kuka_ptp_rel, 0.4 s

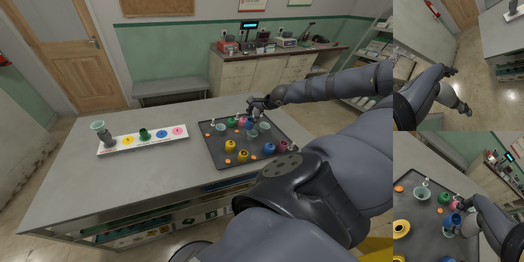R joints 32 122 -66 114 67 -27 60, 339 -610 145, 0 0 -100, 83 -56 0, 31, tips 15 22 124, 24 68 126, 6 68 126, -10 42 56, -22 41 51. L joints -29 67 71 119 84 -97 7, 349 505 296, 0 0 -100, -100 0 0, 96, tips 15 12 123, 21 -106 124, 4 -106 125, -13 -107 122, -28 -104 102. Torso joints 737. Base. Head -41 45. Camera 111 -53 591, 54 -46 -70, -65 -76 0

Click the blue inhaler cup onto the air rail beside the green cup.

R: PTP_REL {A1 -0.40, A2 -11.58, A3 13.39, A4 4.63, A5 -7.50, A6 -19.50, A7 9.96}
R: GRIP(16.7)
L: PTP_REL {A1 0.04, A2 -0.12, A3 0.17, A4 0.13, A5 0.04, A6 -0.16, A7 -0.02}
